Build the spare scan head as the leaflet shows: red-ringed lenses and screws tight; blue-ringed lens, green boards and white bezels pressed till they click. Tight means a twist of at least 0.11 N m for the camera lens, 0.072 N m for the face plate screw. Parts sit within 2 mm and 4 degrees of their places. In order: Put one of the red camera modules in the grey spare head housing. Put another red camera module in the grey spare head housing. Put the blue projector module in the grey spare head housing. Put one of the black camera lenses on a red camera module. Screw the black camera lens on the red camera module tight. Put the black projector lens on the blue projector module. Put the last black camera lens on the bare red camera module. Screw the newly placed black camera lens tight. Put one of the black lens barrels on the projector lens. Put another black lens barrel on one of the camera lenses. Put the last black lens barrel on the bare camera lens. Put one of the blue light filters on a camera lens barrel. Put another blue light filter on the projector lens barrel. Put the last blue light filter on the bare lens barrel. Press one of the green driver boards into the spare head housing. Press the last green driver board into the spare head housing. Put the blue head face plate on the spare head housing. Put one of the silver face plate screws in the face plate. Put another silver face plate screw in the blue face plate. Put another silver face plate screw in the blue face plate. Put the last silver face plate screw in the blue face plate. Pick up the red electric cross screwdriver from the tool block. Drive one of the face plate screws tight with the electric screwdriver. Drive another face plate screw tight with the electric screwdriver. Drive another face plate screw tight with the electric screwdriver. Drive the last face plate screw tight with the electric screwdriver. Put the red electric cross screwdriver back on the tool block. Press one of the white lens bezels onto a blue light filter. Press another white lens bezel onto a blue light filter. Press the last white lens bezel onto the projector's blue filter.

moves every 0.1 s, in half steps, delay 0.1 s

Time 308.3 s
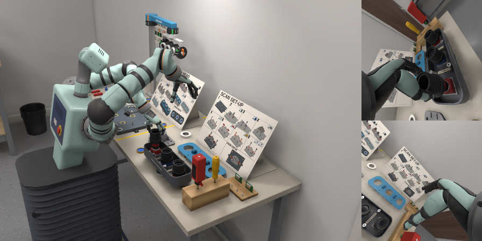C527 R504637563500600501586500550081t513490603i518589604m503590605e434625507 L472700605508599514413500550045t512493605i517435605m504435605e433648684

L497508500499500501500
L496508501
L496506501
L497506500
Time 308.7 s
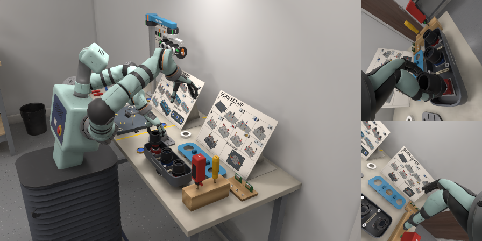C527 R504637563500600501586500550081t513490603i518589604m503590605e434625507 L472702605506599513413499550045t512493605i517435605m504435605e433650684

L497508500
L496508501
L497508503
L499508501
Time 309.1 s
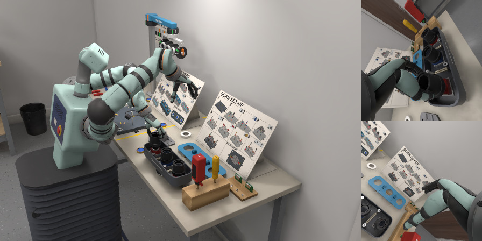C527 R504637563500600501586500550081t513490603i518589604m503590605e434625507 L472705605506599513413499550045t512493605i517435605m504435605e434651684

L497506500
L497506500
L497506500
L496506501
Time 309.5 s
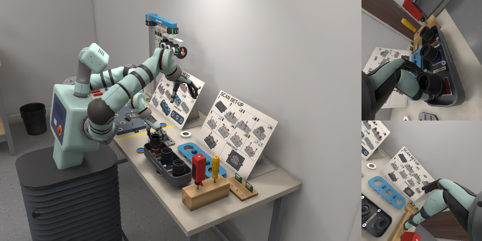C527 R504637563500600501586500550081t513490603i518589604m503590605e434625507 L472707605506599513413499550045t512493605i517435605m504435605e434653684

L496508501
L499508501
L499508501
L497506500
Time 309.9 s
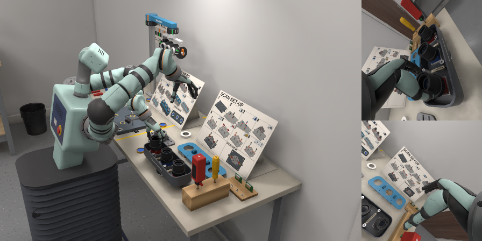C527 R504637563500600501586500550081t513490603i518589604m503590605e434625507 L472710605506599513413499550045t512493605i517435605m504435605e434654684

L497504500
hold
hold
L496496501
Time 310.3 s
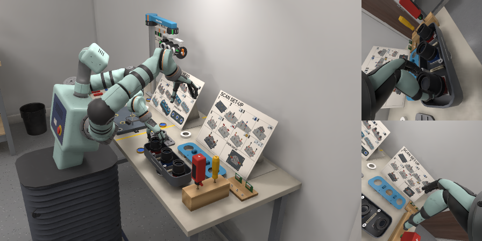C527 R504637563500600501586500550081t513490603i518589604m503590605e434625507 L472711605506599513413499550045t512493605i517435605m504435605e435655684

hold
Lt500489499i500507499m500504499
Lt500501500i500501500m500501500
Li500499500m500499500
Lt500501500i500498500m500498500
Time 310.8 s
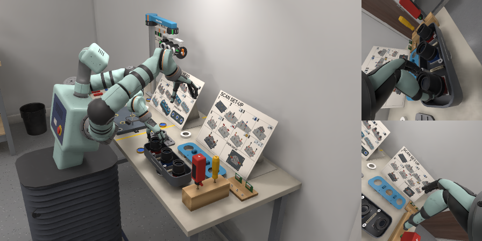C527 R504637563500600501586500550081t513490603i518589604m503590605e434625507 L472711605507599513413499550047t512494604i517434605m503434605e435655684

Lt500501500i500498500m500497500
Lt500502500i500497500m500497500
Lt500507500i500491500m500491500
Lt500505500
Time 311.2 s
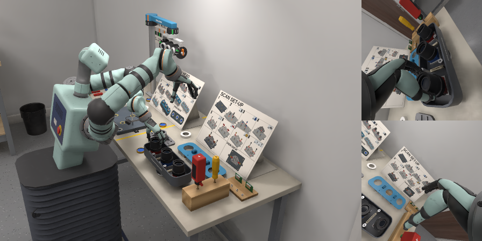C527 R504637563500600501586500550081t513490603i518589604m503590605e434625507 L472711605506599513413499550053t512496605i517431605m503431605e435655684

Lt500502500
Lt500498500i501498500
hold
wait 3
L497484500
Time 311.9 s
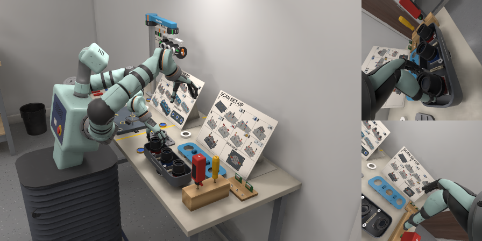C527 R504637563500600501586500550081t513490603i518589604m503590605e434625507 L472711605506599513413499550062t512499605i518423605m503424605e435655684

L497462500
L496444517
L492436545500498500500
L488448573500494500500
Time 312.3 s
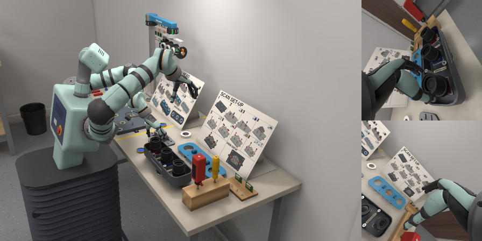C527 R504637563500600501586500550081t513490603i518589604m503590605e434625507 L472704606506599513413499550062t512498605i518423605m503424605e433651685

L487472596499488501500
L485492608499484501500
L485502608499484501500
L485506608499486501500
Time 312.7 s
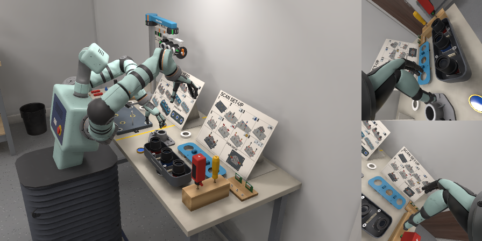C527 R504637564500600501586500550081t513490603i518589604m503590605e434625507 L469698626506599512410500543062t512498605i518423605m503424605e425647702

L485506608499486501500
L485508608500486503500
L484508610500486503500
L484508610499486501500
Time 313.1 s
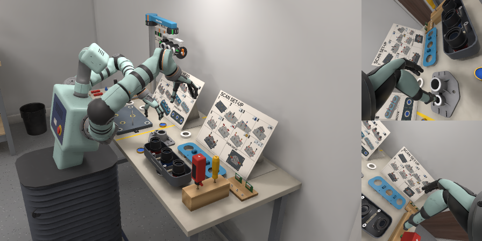C527 R504637564500600501586500550081t513490603i518589604m503590605e434625507 L466699649504599510406500533062t512498605i518423605m503424605e411649720

L485506611499486501500
L485504608499486501500
L485502608499486501500
L485500608499484501500
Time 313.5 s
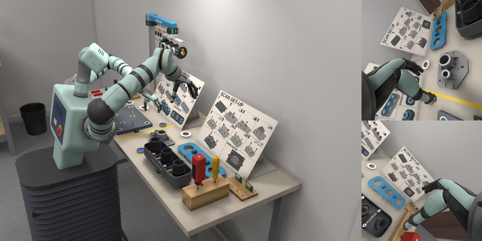C527 R504637564500600501586500550081t513490603i518589604m503590605e434625507 L463701674502600509403500523062t512498605i518423605m503424605e392653733

L487498607499484501500
L485498606499486501500
L485498606499484501500
L487498607497484500500
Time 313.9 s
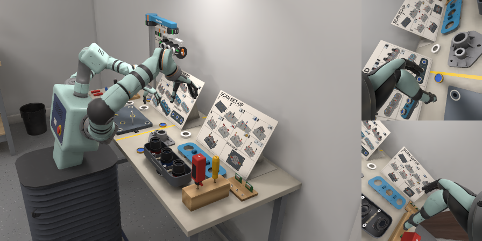C527 R504637564500600501586500550081t513490603i518589604m503590605e434625507 L460701698501600507401500512062t512498605i518423605m503424605e374655739

L485498608497486500500
L484500607500486500500
L485504606500486500500
L485506606499486499500
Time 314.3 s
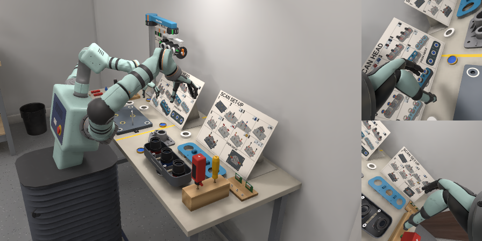C527 R504637564500600501586500550081t513490603i518589604m503590605e434625507 L457702722500600505400500501062t512498605i518423605m503424605e362655740

L487506607499486499500
L485508606499486501500
L487512604499486501500
L487516604500486500500
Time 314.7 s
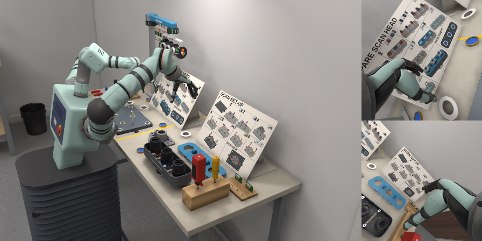C527 R503637564500600501586500550081t513490603i518589604m503590605e434625507 L453704746499600502400500490062t512498605i518423605m503424605e357657740

L486518603499486499500
L487522601499484499500
L487530599500484500500
L488540587501488499500e531524504
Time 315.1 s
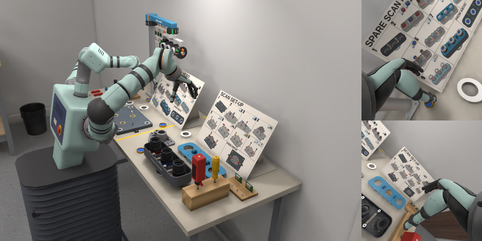C527 R503637564500600501586500550081t513490603i518589604m503590605e434625507 L450709769500600500402500479062t512498605i518423605m503424605e359661741

L491550568501494499500
L495550542
L498542515
L499528501
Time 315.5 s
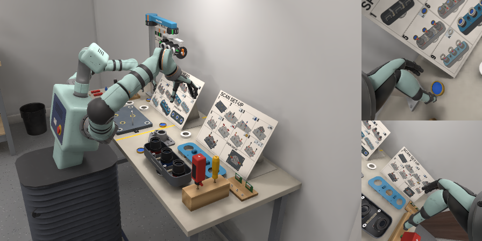C527 R504637564500600501586500550081t513490603i518589604m503590605e434625507 L448719785500600499403500474062t512498605i518423605m503424605e364667741

hold
hold
hold
hold
